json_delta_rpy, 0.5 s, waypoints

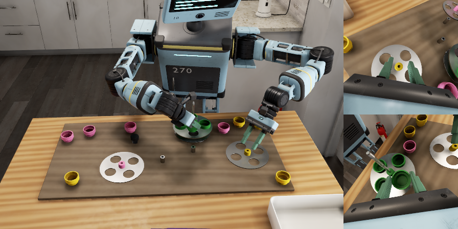R 491 29 99, -52 42 -74, 64 76 -1, 48. L 556 254 68, 50 -44 -74, -65 -76 1, 40. Base. Camera 1614 88 920, -82 -10 -57, -12 99 -1

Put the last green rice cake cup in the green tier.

{"right": {"position": {"x": -5.4, "y": 6.7, "z": -7.7}, "rotation": {"roll": -2.9, "pitch": -3.8, "yaw": 1.2}, "grip": 0.41}, "left": {"position": {"x": 0.0, "y": -0.3, "z": 0.0}}, "base": {"forward": -0.1, "left": -0.2, "turn_left": 0.0}}
